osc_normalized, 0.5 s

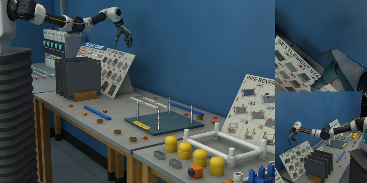R 611 -532 306, -13 12 -98, 78 -61 -17, 96, tips 15 -12 123, 24 104 125, 7 106 126, -10 40 67, -21 38 63. Base. Camera -2011 -1315 615, 94 24 -22, 25 -97 0

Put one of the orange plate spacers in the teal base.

[-0.048, 0.109, 0.008, -0.037, -0.094, 0.382, -0.36, 0.001, 0.131, 0.008, -0.002, -0.136, 0.006, 0.004, -0.137, 0.001, 0.000, 0.000, 0.000, -0.003, 0.006, -0.026, 0.000, 0.000, 0.000]
